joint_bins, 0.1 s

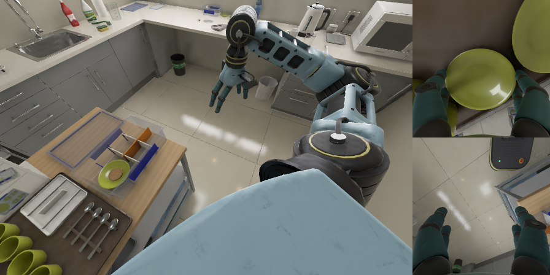R joints 62 75 -45 118 -88 109 130, 399 -330 231, 0 0 -100, 0 100 0, 112, tips 19 -66 131, 19 66 131, -19 66 131, -19 -66 131. L joints 58 82 -79 68 -86 69 65, 397 608 23, 0 0 -100, 16 99 0, 112, tips 18 63 131, 19 -65 131, -19 -66 130, -19 65 131. Torso joints 710. Base. Camera 112 -38 578, 46 -31 -83, -55 -83 0

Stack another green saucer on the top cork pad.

128 128 128 128 128 128 128 255 128 128 128 128 128 128 128 128 128 128 128 128 128 128 128 128 128 128 128 223 128 124 129 128 133 130 128 133 130 128 126 130 128 128 128 128
